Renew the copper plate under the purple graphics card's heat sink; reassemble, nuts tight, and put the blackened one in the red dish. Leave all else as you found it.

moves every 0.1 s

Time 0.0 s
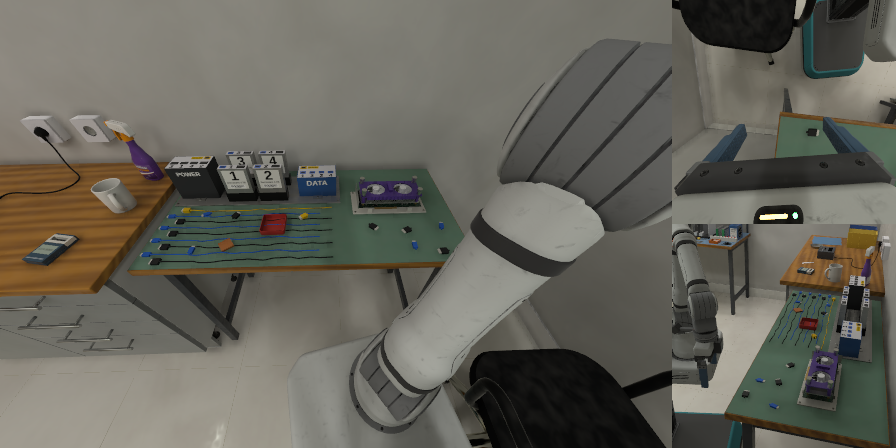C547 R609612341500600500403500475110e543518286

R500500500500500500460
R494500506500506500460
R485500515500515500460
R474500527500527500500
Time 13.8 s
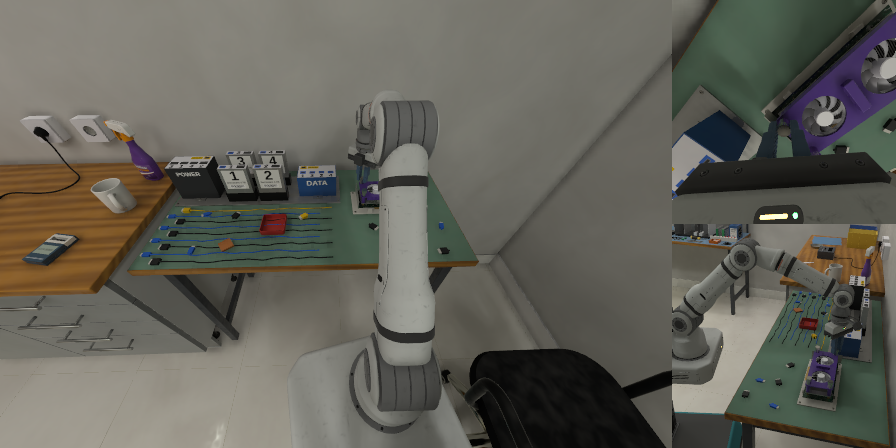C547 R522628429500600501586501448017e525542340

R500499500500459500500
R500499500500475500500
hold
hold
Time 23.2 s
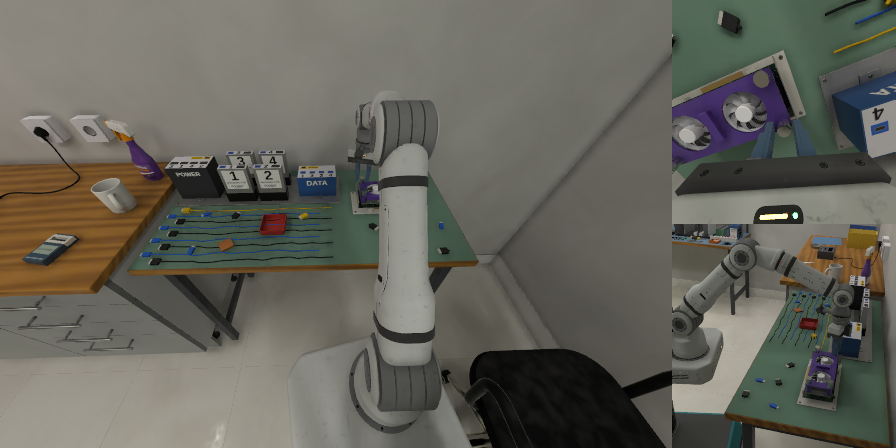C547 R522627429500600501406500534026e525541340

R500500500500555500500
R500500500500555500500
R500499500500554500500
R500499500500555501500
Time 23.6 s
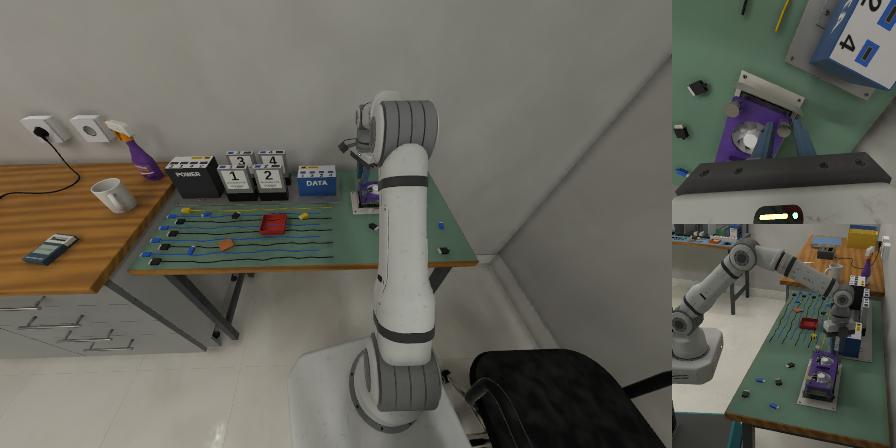C547 R522627429500600501457499590026e525542340

R500500500500555500500
R500500500500555500500
R500500500500554500500
R500500499500549500500
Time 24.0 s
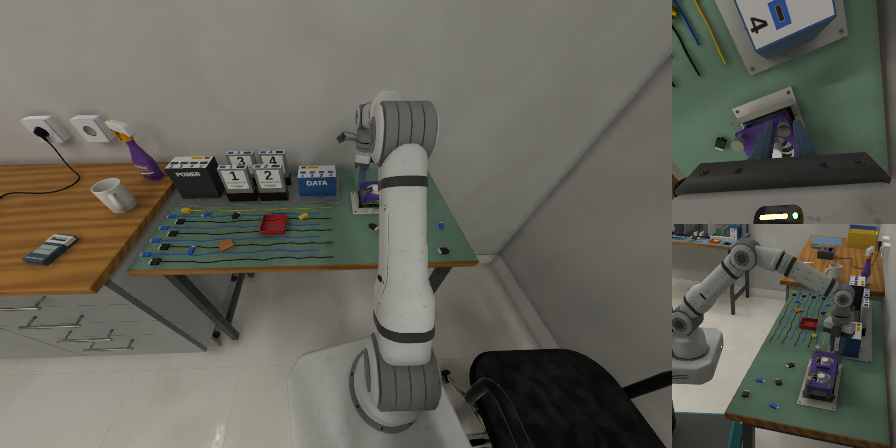C547 R522627429500600500533500594026e525542340

R500500499500540500500
R500499500500524500500
R500499500
R500500500
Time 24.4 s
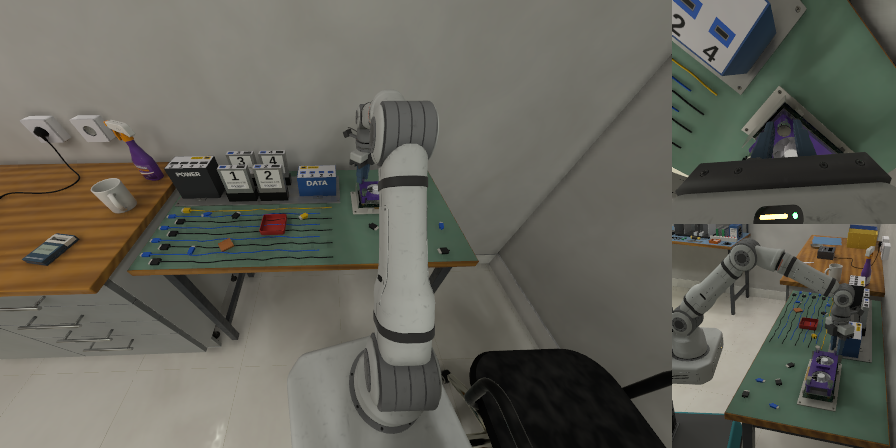C547 R522627429500600500566500575026e525542340

R500500500501500500500
hold
hold
R500500500500499500474
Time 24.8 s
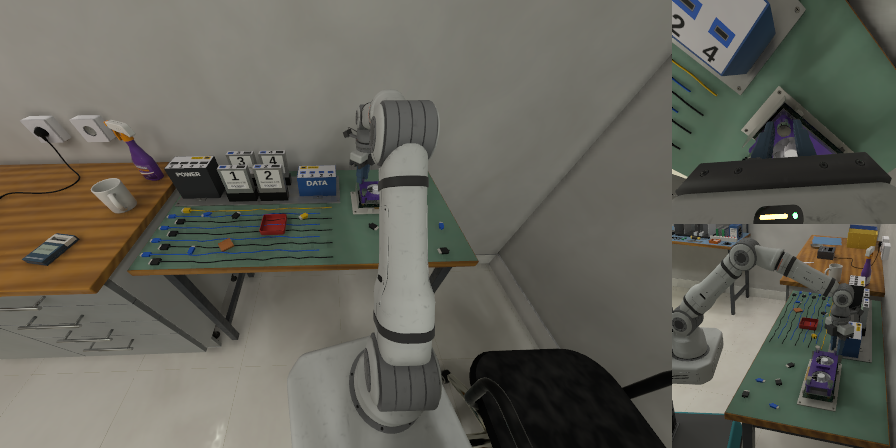C547 R522627429500600501566499575026e525541340

R500500500500495500500
R500500499500483500500
R500500499500469500500
R500500499499456500500
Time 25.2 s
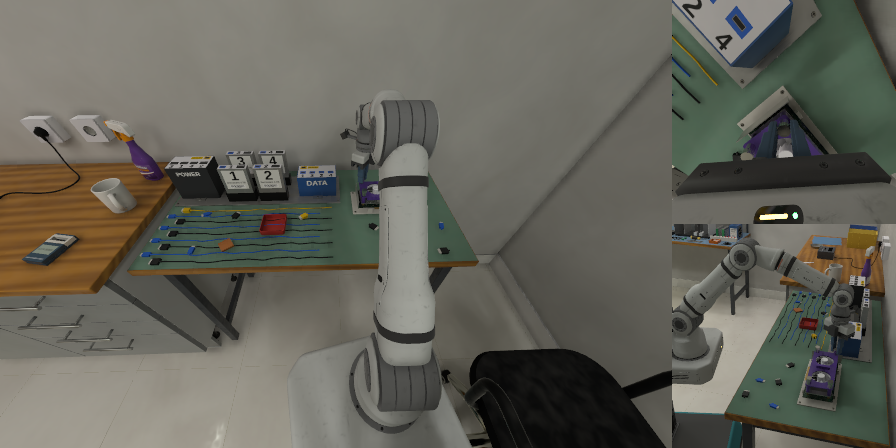C547 R522627429500600501547499588017e525541339

R500500499500449500500
R500500500500446500500
R500500500500445499500
R500500500500445499500
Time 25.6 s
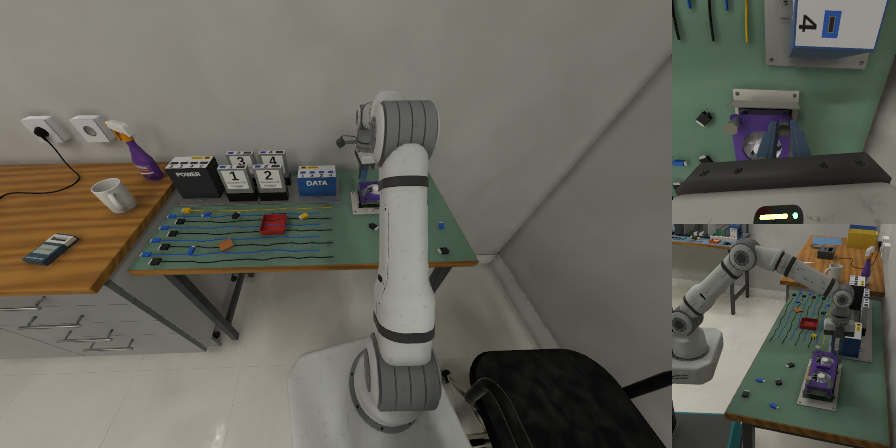C547 R522627429499600501474499597017e525542340

R500500500500445499500
R500500500500445500500
R500500500500445500500
R500500500500445499500
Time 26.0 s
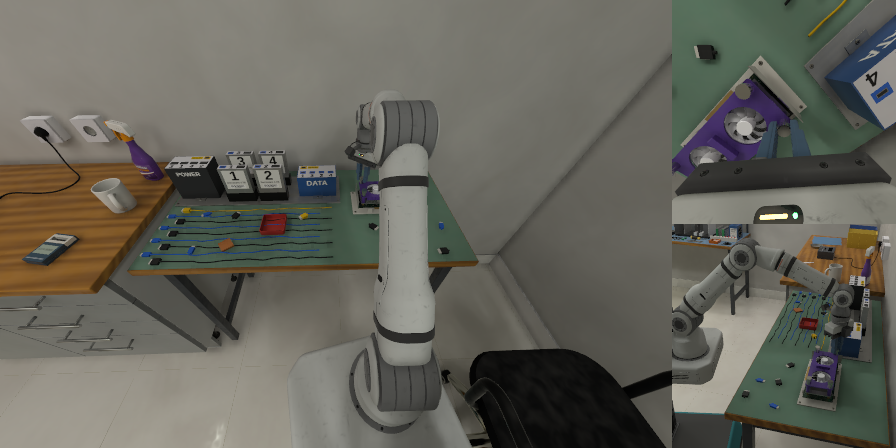C547 R522627429499600501414499550017e525542340

R500500500500445499500
R500500500500445499500
R500500500500445500500
R500500500500445500500
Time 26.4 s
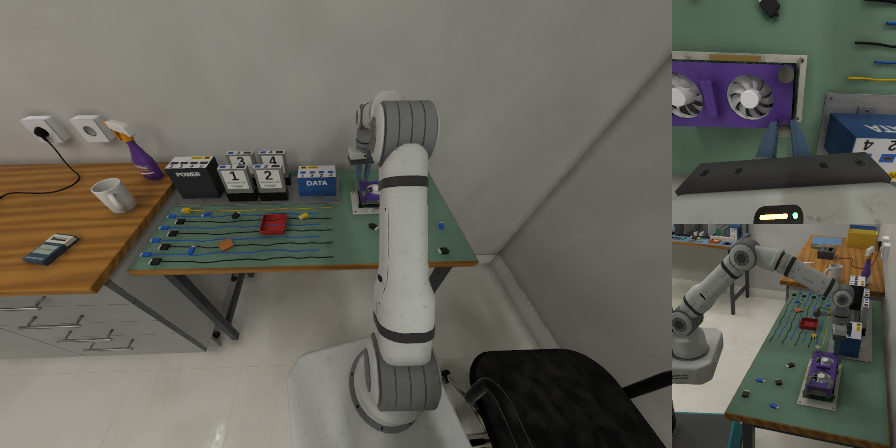C547 R522627429499600501403500475017e525542340

R500499500500445499500
R500500500500445499500
R500500500500445499500
R500500500500445500500
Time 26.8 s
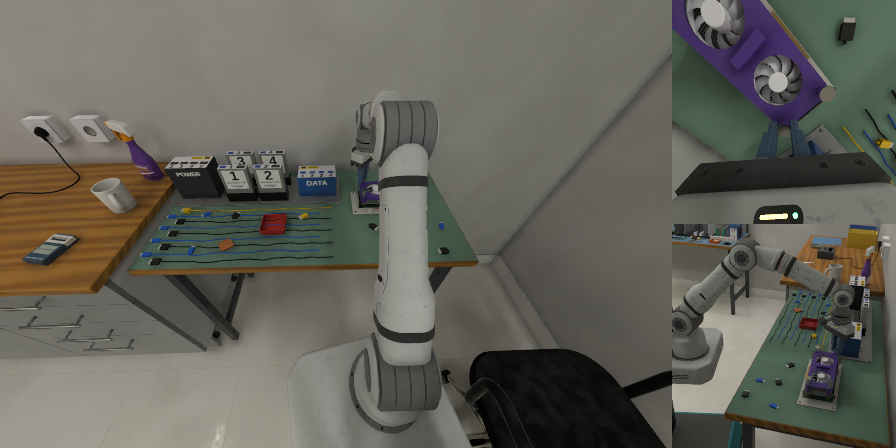C547 R522627429500600500449500414017e525542340

R500499500501445500500
R500500500501445500500
R500500500500445500500
R500499500500445500500
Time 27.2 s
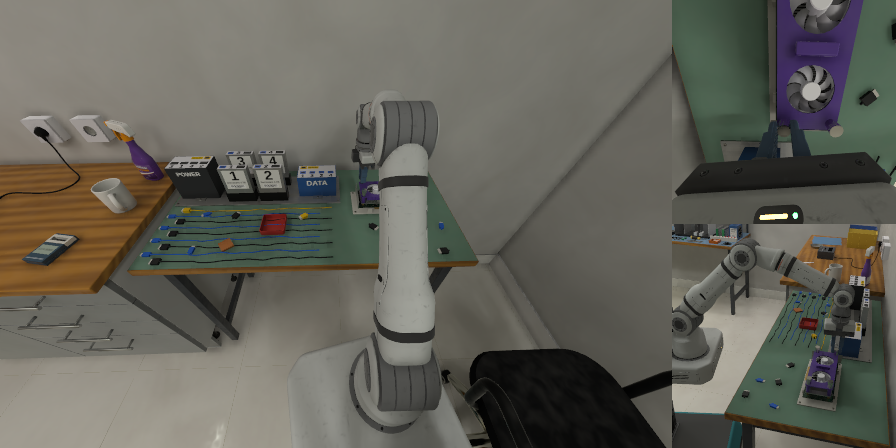C547 R522627429499600500525500403017e525542340

R500499500501445500500
R500499500501445500500
R500499500501446499500
R500499500501451500500
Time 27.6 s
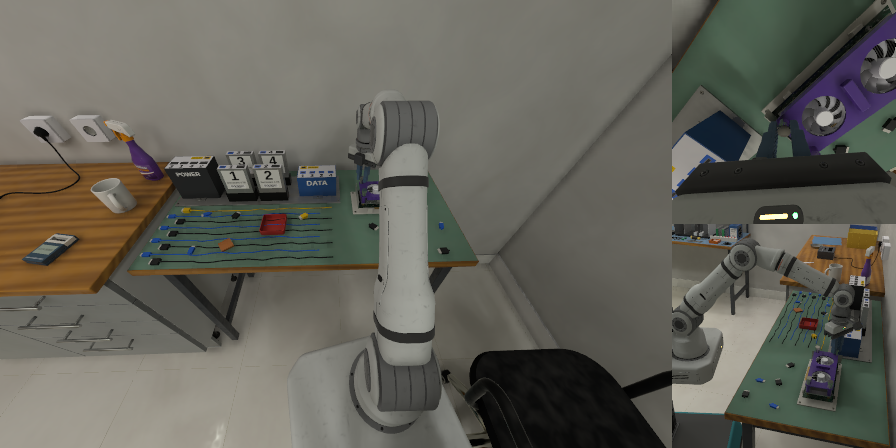C547 R522627429500600501586501448017e525542340

R500499499500459500500
R500499499500475500500
hold
hold
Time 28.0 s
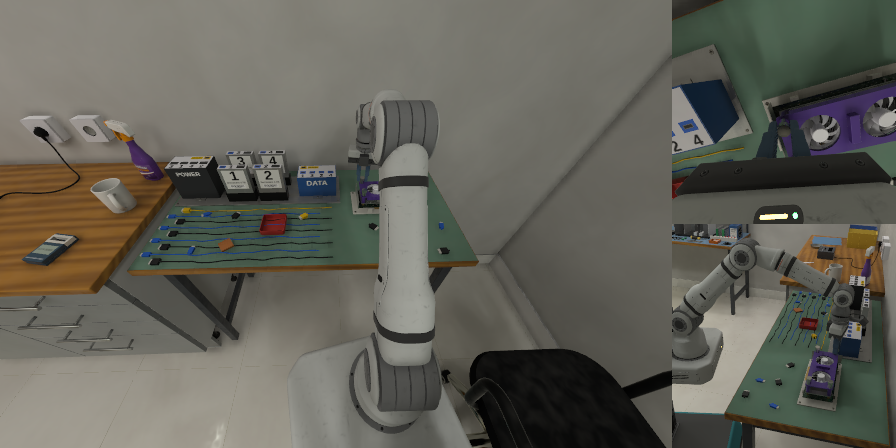C547 R522627429500600501599500485017e525541340

hold
R500500499500501500510
R500500499500505500509
R500500499500518500500
R500499500500532500500
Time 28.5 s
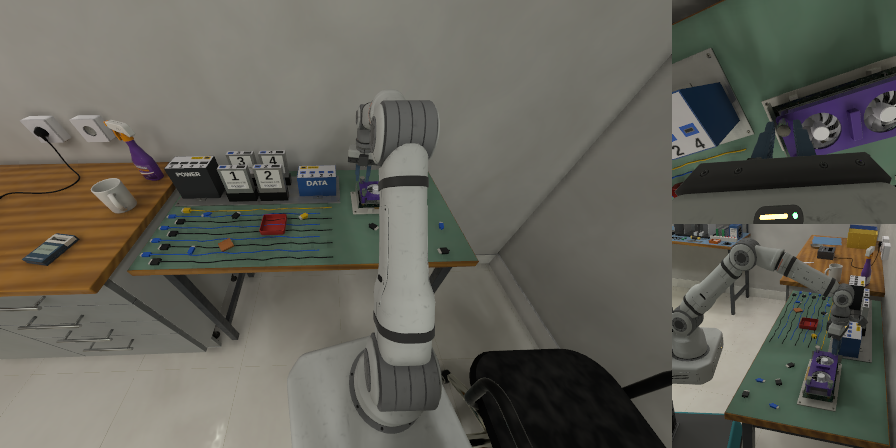C547 R522627429500600501597501474026e525541340

R500499500500544500500
R500500500500551500500
R500500500500554500500
R500500500500555500500
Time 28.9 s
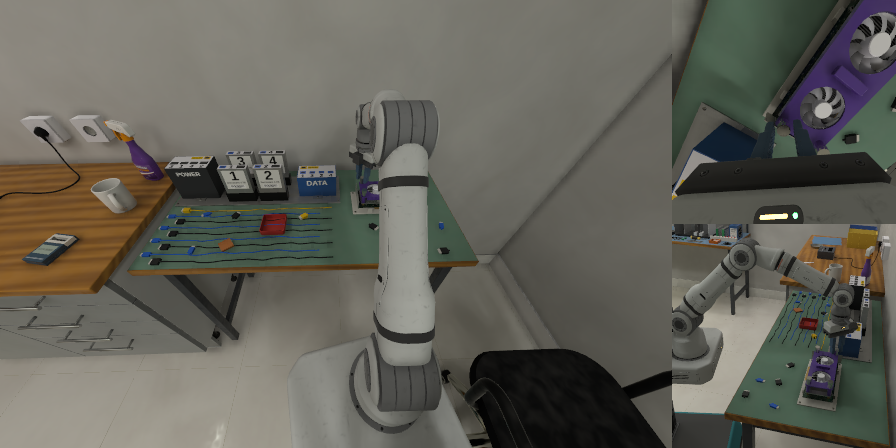C547 R522627429500600501559501419026e525541340

R500500500500555500500
R500500500500555501500
R500500500500555501500
R500500500500555500500
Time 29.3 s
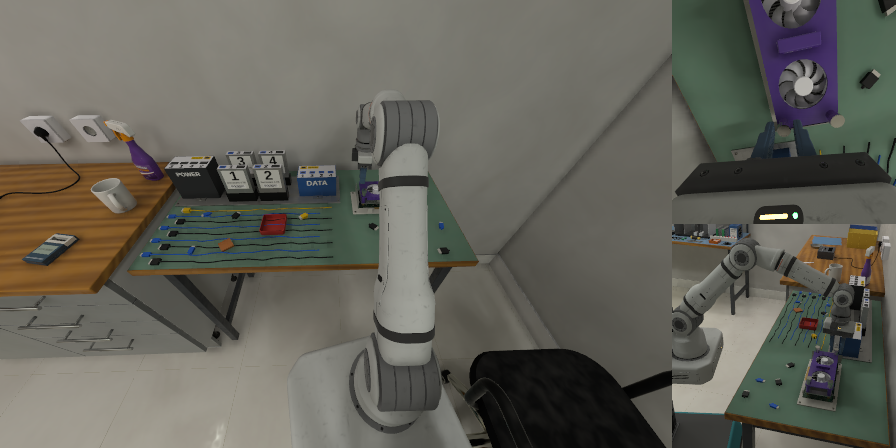C547 R522627429499600501484501401026e525542340

R500499500500555500500
R500499500500555500500
R500500499500555500500
R500500499500554500500
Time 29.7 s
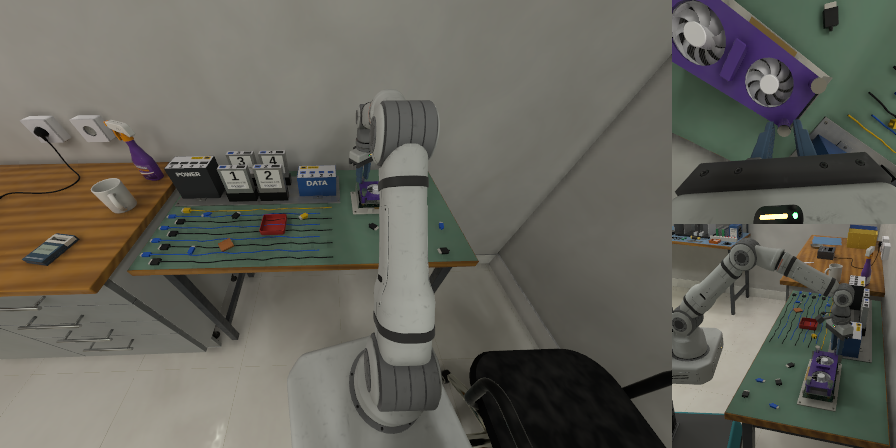C547 R522627429500600501419501441026e525541340

R500500500500554501500
R500499500500555501500
R500500500500555500500
R500500500500555500500
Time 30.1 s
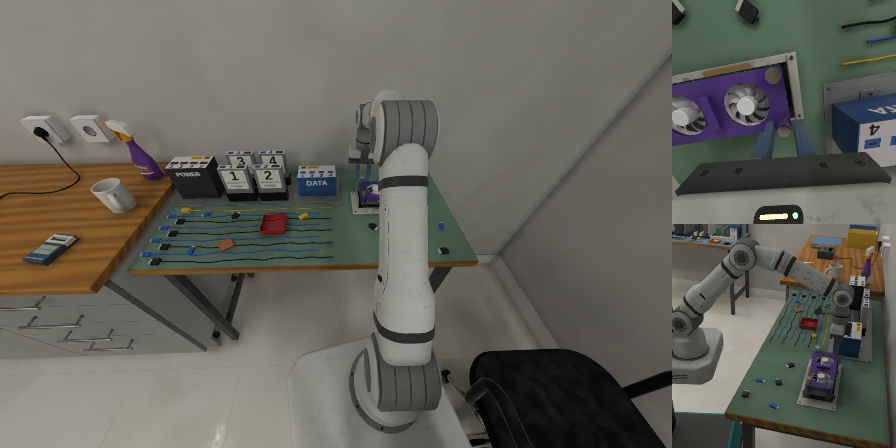C547 R522627429500600501401500514026e525541340

R500500500500555500500
R500500500500555501500
R500500500500555501500
R500499500500555500500
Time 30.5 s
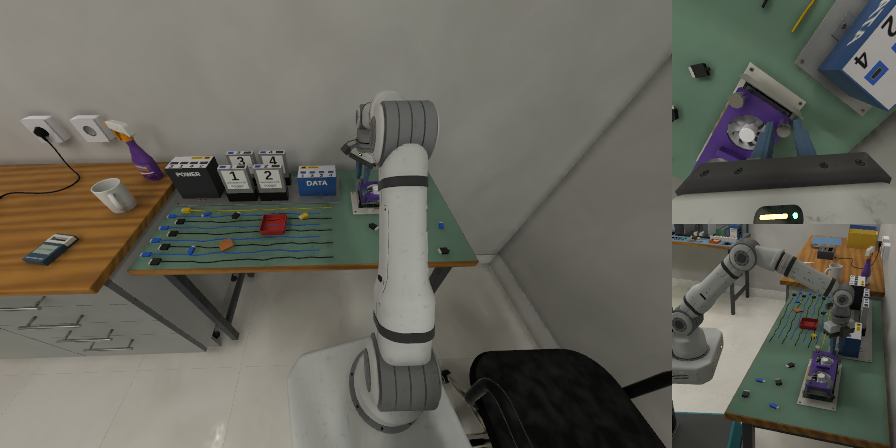C547 R522627429500600501440499580026e525542340

R500499500500555500500
R500500499500555500500
R500500499500555500500
R500500500500554500500
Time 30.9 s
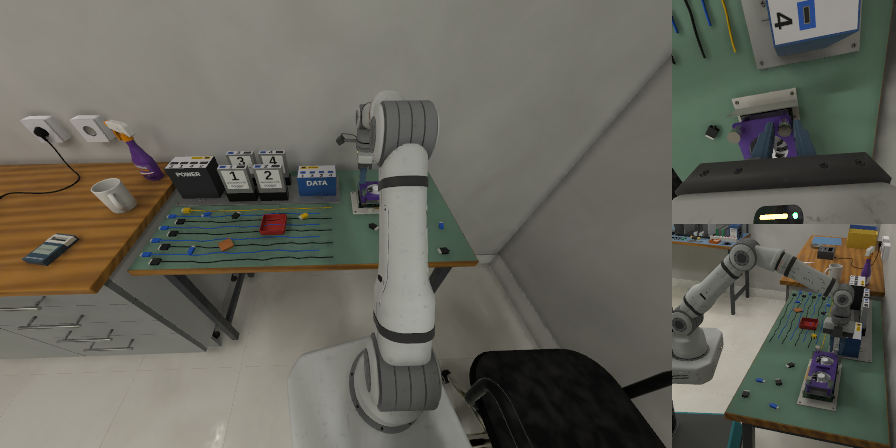C547 R522627429500600500514500599026e525542340

R500500500500549500500
R500500500500541500500
R500499500501524500500
R500499500501509500500
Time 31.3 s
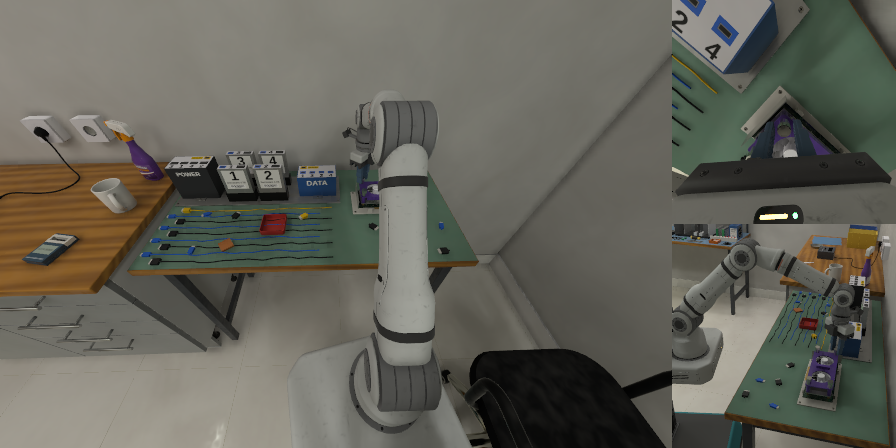C547 R522627429500600501565499576026e525542340

hold
hold
R500500500500499500474
R500500500500495500500
